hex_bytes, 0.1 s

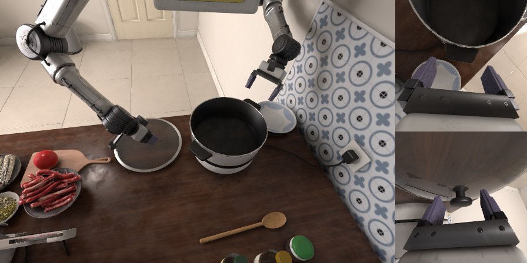R -175 641 489, 34 87 35, -72 0 69, 73. L 267 506 613, -39 82 -41, -73 0 68, 94. Base. Camera 705, 3 78 62, 100 -4 0

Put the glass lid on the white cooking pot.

8008008008008008005CD800800800800800800000800800800
